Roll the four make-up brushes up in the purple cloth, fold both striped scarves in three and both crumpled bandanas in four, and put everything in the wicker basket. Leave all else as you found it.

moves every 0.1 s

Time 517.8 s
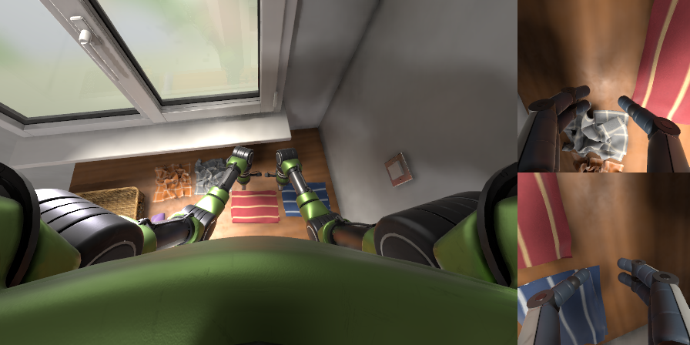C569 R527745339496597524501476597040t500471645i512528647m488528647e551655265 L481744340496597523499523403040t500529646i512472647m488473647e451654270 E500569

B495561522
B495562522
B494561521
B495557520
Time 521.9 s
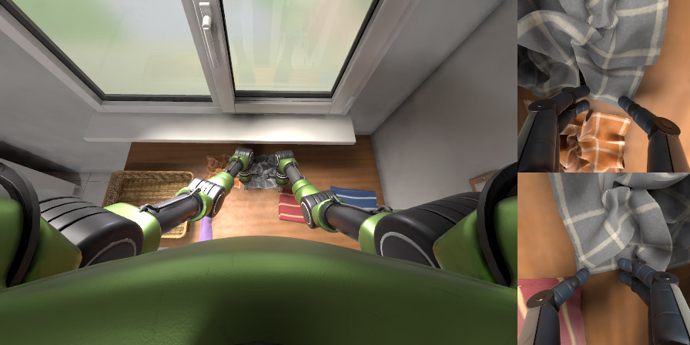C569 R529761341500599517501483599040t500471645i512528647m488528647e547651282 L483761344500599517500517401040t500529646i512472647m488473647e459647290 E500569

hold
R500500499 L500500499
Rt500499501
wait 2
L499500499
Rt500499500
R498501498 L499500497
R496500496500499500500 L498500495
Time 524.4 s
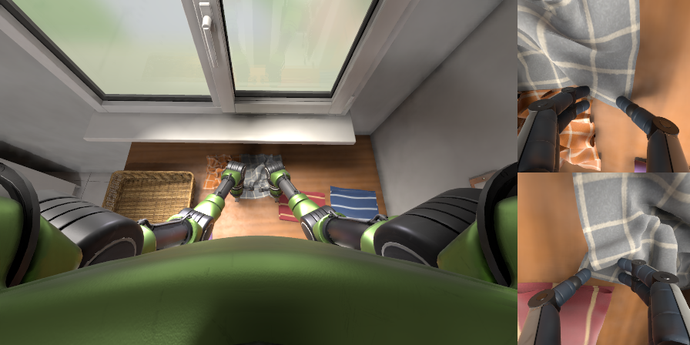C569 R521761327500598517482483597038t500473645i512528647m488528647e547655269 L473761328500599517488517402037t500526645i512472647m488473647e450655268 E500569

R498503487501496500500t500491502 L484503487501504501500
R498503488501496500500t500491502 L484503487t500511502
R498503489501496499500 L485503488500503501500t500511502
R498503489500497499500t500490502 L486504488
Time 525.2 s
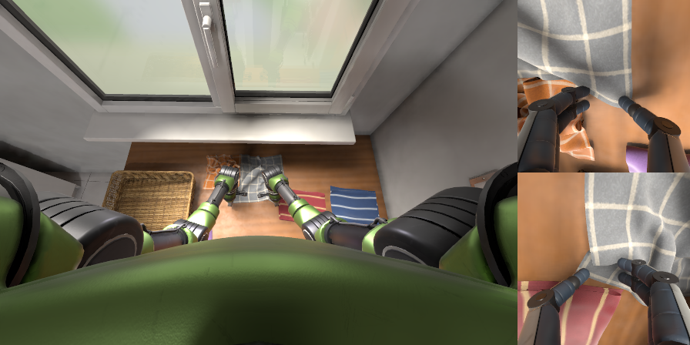C569 R520761322500598517475483595040t500471646i512528647m488528647e548655265 L465761322500599517482516403040t500530646i512472647m488473647e447656261 E500569

hold
hold
hold
hold
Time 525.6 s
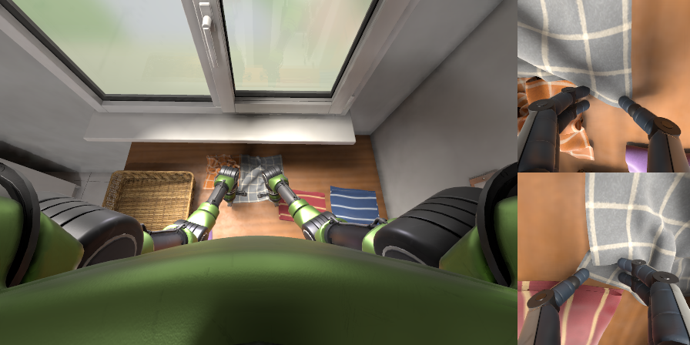C569 R520761321500599517475483595040t500471646i512528647m488528647e548655265 L465761322500599517482516403040t500530646i512472647m488473647e447656261 E500569

hold
R501503496 L498503496t500508502
R501502494 L497502494
R500501491501501501500 L497502491501501500500t500507502
R500501488501502501500t500493501 L496502487t500507501
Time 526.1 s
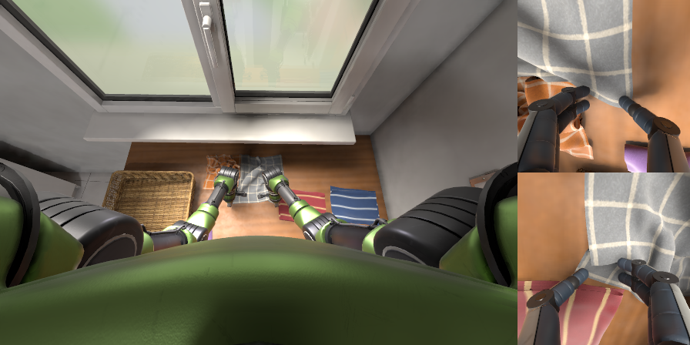C569 R520761321500599517475483595041t500469646i512528647m488528647e549656264 L464761321500599517482517403041t500530646i512472647m488473647e446656259 E500569

R500502485501503501500 L496503484
R500502483500503501500 L495503482t500506501
R500503483500503501500t500496501 L494503482501500500500
R500503483500503501500t500497501 L494503482
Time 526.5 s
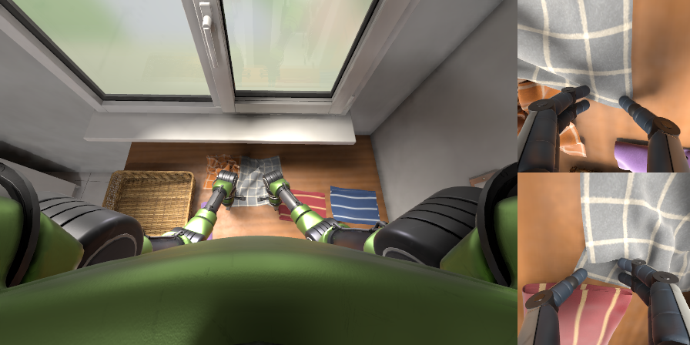C569 R520761316500598517478483596043t500467646i512528647m488528647e551656260 L463761317500599517482517403041t500531646i512472647m488473647e445656254 E500569

R501503483501504500500t500498501 L493504482t500505500
R501503482501504501500 L493504482
R501504482t500497500 L492504482
R501504482500503501500 L492503482t500506501
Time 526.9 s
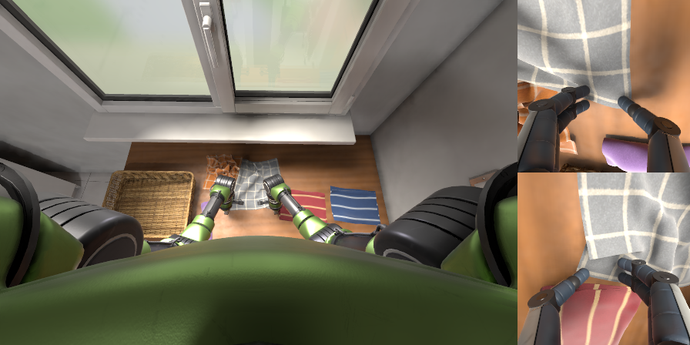C569 R520761311500598518482483597040t500471646i512528647m488528647e554656255 L461761311500598517482517403039t500529645i512472647m488473647e443656249 E500569

R501503482500503501500 L492503482
R501503482500503501500 L492504482
R501503483501503500500 L492504482
R501504483501503500500 L491504482
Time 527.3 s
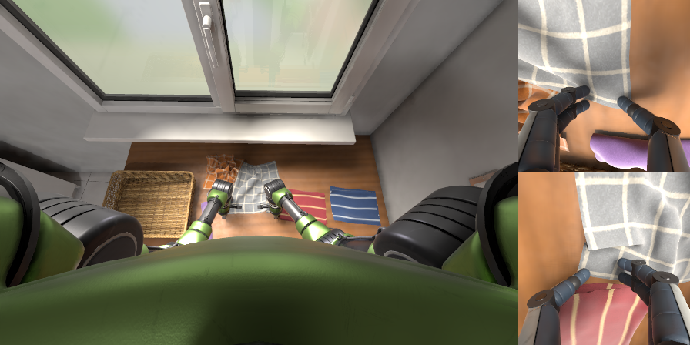C569 R520761306500599517485483597039t500472645i512528647m488528647e556656252 L459761307501598518482517403039t500528645i512472647m488473647e442656244 E500569

R501504483 L491504482
R501504482500502501500 L491504482t500508502
R501503482500502501500t500493502 L492504482
R501503482t500492502 L491504482t500509502
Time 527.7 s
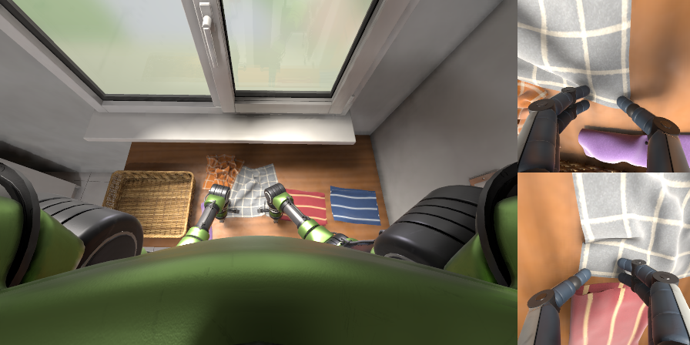C568 R520761301500598517488483598038t500473645i512528647m488528647e558656248 L456761302501598518482517403038t500527645i512472647m488473647e441655239 E500569

R501504483501502500500 L491504482t500510502
R501504484501502500500t500492502 L492504483
R501504485500502500500t500491503 L493504484t500511502
R502504487500502500500 L494504487
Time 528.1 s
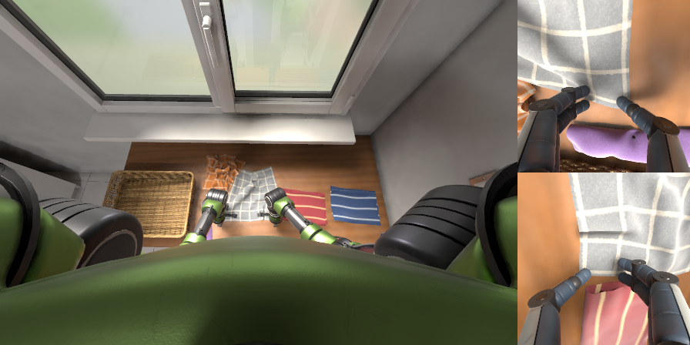C568 R520761296500598518490483598037t500473645i512528647m488528647e561656245 L453761296501598518482517403037t500527645i512472647m488473647e440654234 E500569

R501503490t500490503 L495504490t500512503
Rt500489502
R501504496t500489502 Lt500513503
Rt500489502 Lt500513502
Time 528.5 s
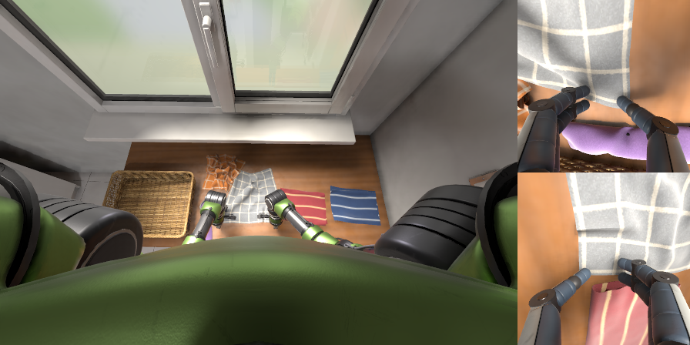C568 R520761294500599517492483598038t500472646i512528647m488528647e562656244 L452761294501598518482517403038t500528646i512472647m488473647e440654232 E500569

hold
Rt500488501 Lt500513502
Lt500514502
R501504496501500500500 L499504495
R502502494 L499503493
R502502491 L498503489
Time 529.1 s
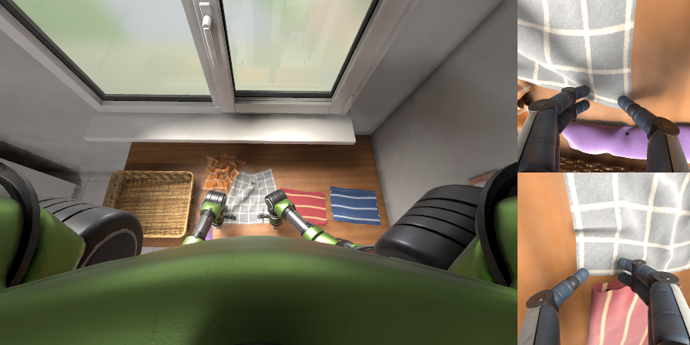C569 R520761293500599517492483598042t500469645i512528647m488528647e562656244 L452761294500598517482517403040t500529646i512472647m488473647e440654232 E500569

R502501488501501500500 L498503486t500513501
R502502485t500493501 L499503483501500501500
R502502483501502500500t500495501 L499503481t500510501
R502503482t500496501 L499504480
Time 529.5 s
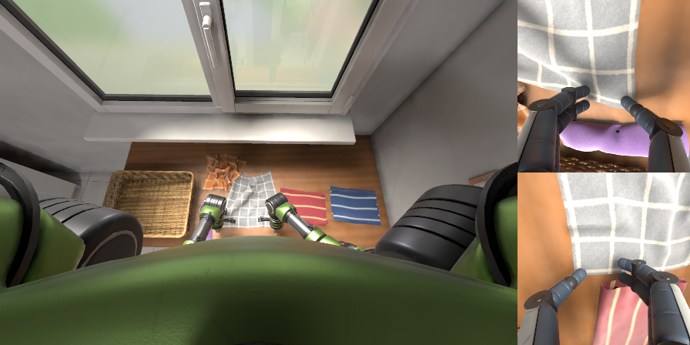C568 R520761290500598517493483598044t500466646i512528647m488528647e565655241 L452761290500598518482517403044t500533646i512472647m488473647e438653228 E500569

R502504481t500497501 L499504479t500507501
R502504481501501501500t500498501 L499505479t500506501
R503504480 L498505479t500505501
R502504481t500496501 L498504479
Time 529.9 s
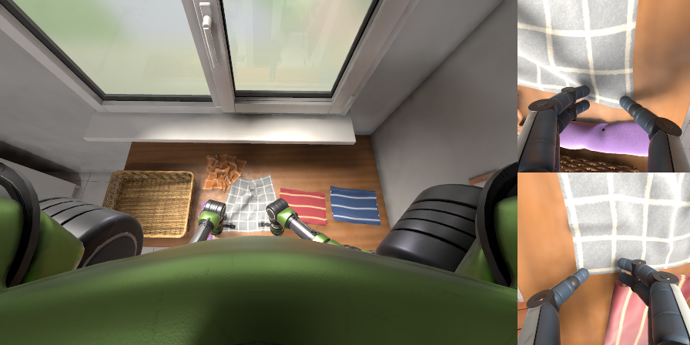C568 R521761284500598518494482598041t500470646i512528647m488528647e568654239 L452761284499598518482517403042t500532646i512472647m488473647e436651224 E500569

R502504481500501500500t500496501 L499504479t500506501
R502504480500502500500 L499505479
R502504480 L499505480
R502504480 L499504480
